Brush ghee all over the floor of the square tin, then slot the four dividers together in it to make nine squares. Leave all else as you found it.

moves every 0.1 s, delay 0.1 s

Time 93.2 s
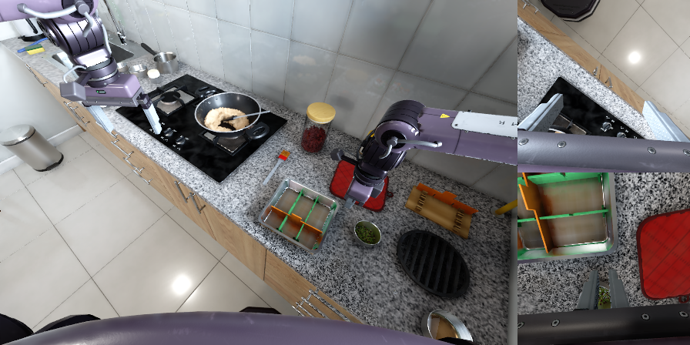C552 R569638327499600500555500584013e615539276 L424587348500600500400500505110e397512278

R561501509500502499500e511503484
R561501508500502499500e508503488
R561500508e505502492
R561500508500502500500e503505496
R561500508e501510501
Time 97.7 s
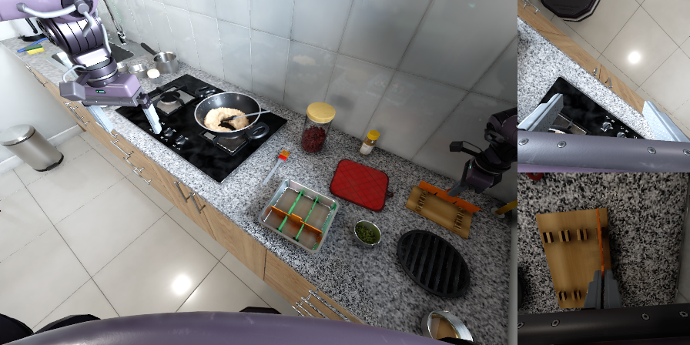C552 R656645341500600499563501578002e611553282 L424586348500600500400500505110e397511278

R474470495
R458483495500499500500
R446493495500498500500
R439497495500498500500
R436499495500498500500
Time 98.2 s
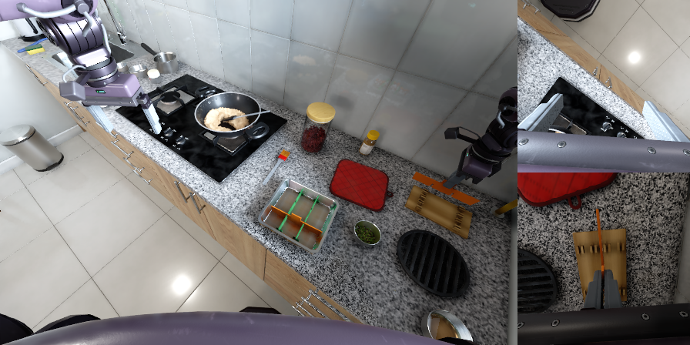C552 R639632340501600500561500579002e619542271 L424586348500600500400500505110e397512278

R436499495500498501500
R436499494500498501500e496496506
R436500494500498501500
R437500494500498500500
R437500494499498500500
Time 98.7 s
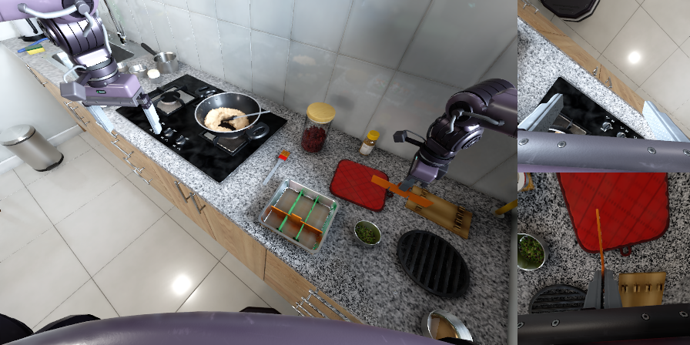C552 R605632337501600500559500581002e621540268 L424587348500600500400500505110e397512278

R437499495
R438499495500498501500
R438500495e478497526
R438500495500498500500e473496529
R438499495500498500500e470496529
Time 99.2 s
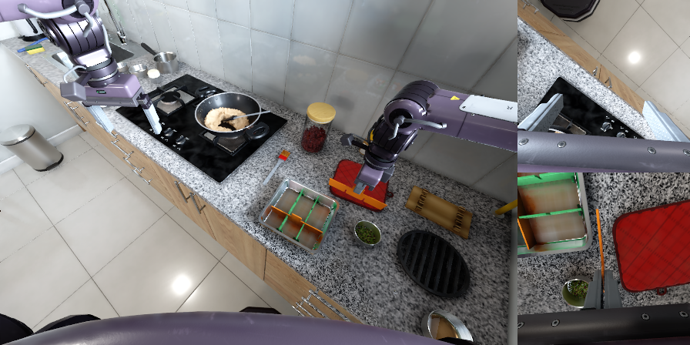C552 R570633335501600499556500583002e612539279 L424587348500600500400500505110e397512278

R439499495500498501500e465491528
R446500495e465492525
R456503496500499500500
R473510497
R488515498
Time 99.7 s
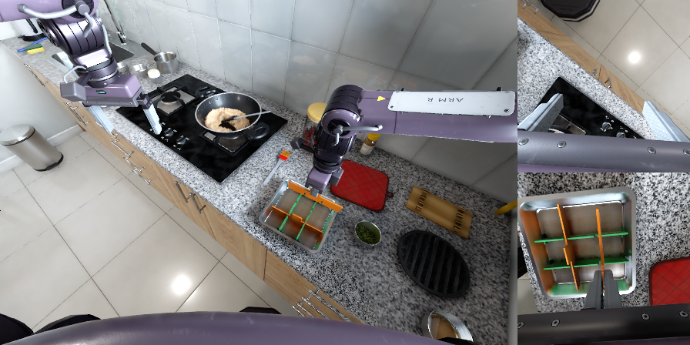C552 R540634333501600499553500585002e595536293 L424587348500600500400500505110e398512278

R498511498
hold
hold
hold
hold
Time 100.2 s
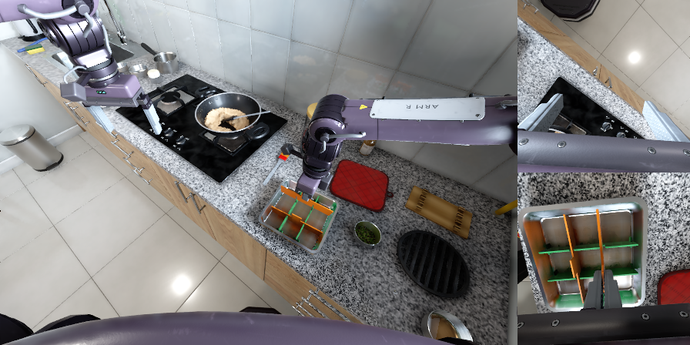C552 R536638332501600499553501585002e592539295 L424587348500600500400500505110e397512278

hold
R502500500
R504500500
hold
hold
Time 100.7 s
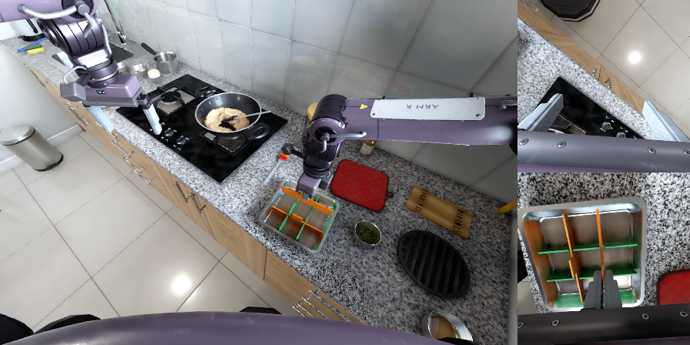C552 R537638333501600499553500585002e593539295 L424587348500600500400500505110e398512278

hold
hold
R500504500501498501500
R500510501501497501500
R500513500
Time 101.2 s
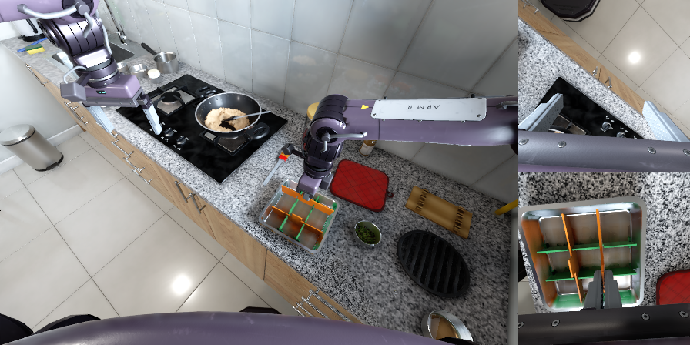C552 R537640333500600500552500586002e593540295 L424587348500600500400500505110e398512278

R500514499501499500500
R500514499
R500514499
R501513499500502500500
R501511498500503500500
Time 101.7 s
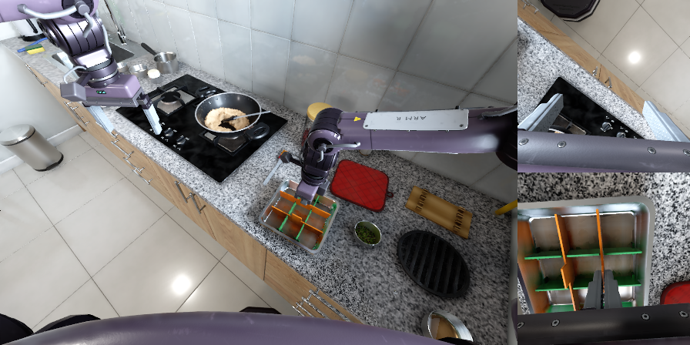C552 R536647333500600501550500586002e592544297 L424587348500600500400500505110e398512278

R501506499
hold
hold
hold
R501499498500500500534
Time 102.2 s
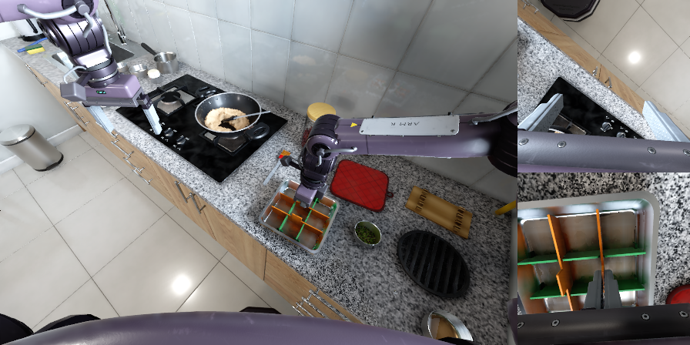C552 R536650333500600500553500585002e591546297 L424587348500600500400500505110e398512278

hold
R500499499
hold
hold
hold
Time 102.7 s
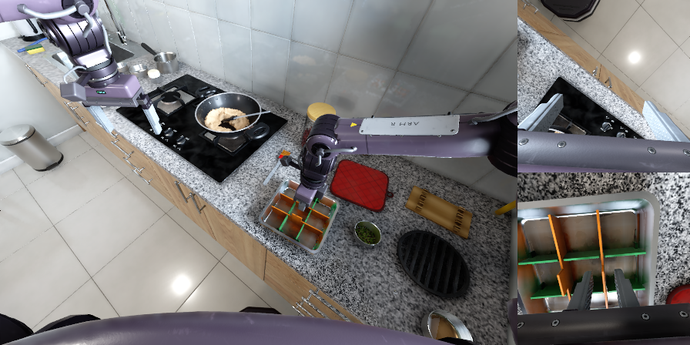C552 R536650333500600500553500585035e591546297 L424587348500600500400500505110e398512278

R501494499
R501484499
R501470498
R502455496
R507450487e512473487
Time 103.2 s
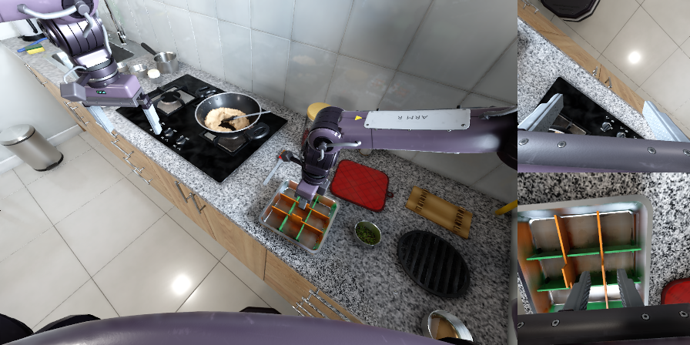C552 R536643333500600500553500585036e593542296 L424587348500600500400500505110e398512278

R514455474e519470480
R520469462e525475474
R525484454e530488471
R523494457e528498474
R517498468
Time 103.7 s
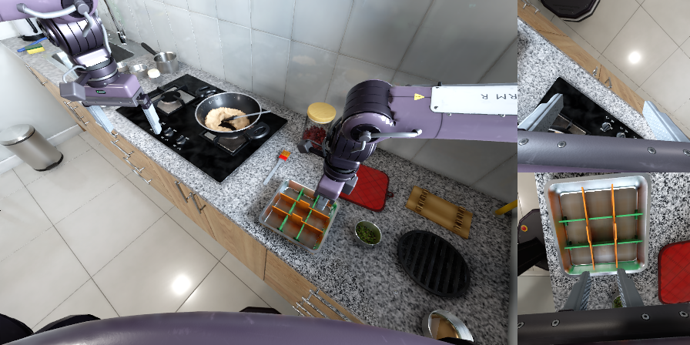C552 R545623318500600501553499585036e606529283 L424587348500600500400500505110e398512278

R510500481
R504500492
hold
hold
hold
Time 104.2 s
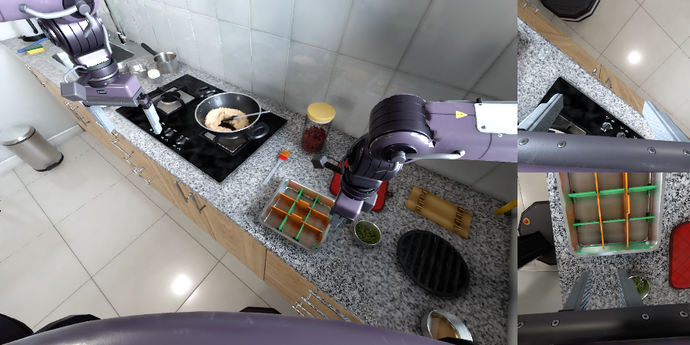C552 R549623309500600500553500585036e612530277 L424587348500600500400500505110e398512279

hold
hold
hold
hold
hold
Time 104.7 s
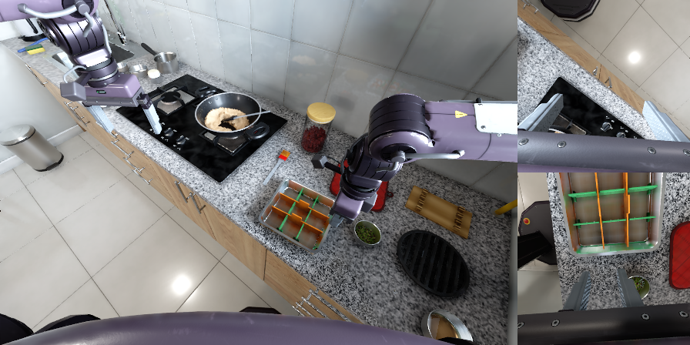C552 R549623309500600500553500585036e612530277 L424587348500600500400500505110e398512279

hold
hold
hold
hold
hold
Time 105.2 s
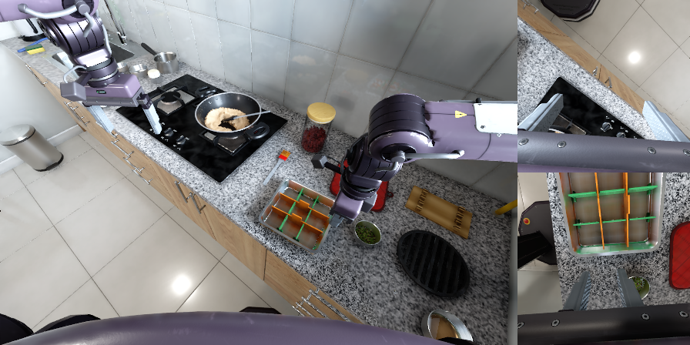C552 R549623309500600500553500585036e612530277 L424587348500600500400500505110e398512279

hold
hold
hold
hold
hold
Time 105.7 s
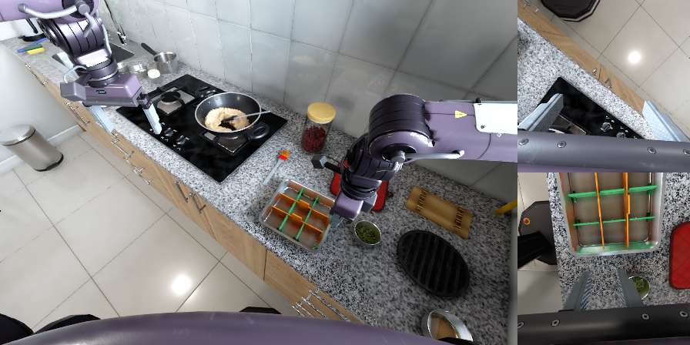C552 R549623309500600500553500585036e612530277 L424587348500600500400500505110e398512279

done
